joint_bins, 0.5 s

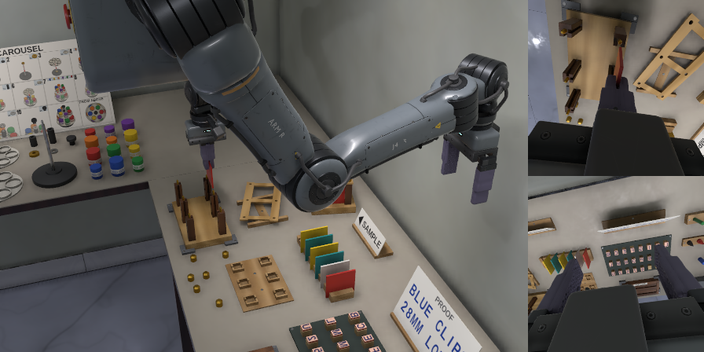R joints 24 -9 -10 79 -14 -105 26, 546 -97 368, 0 0 -100, 0 -100 0, 94. L joints -34 56 -11 94 -41 -30 161, 173 469 157, 1 0 -100, 100 -1 1, 3. Torso joints 752. Base. Camera -82 -958 1035, 23 81 -54, 96 -29 -3

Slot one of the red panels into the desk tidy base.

128 128 128 128 128 128 128 255 129 115 137 120 125 123 113 1 128 128 128 128
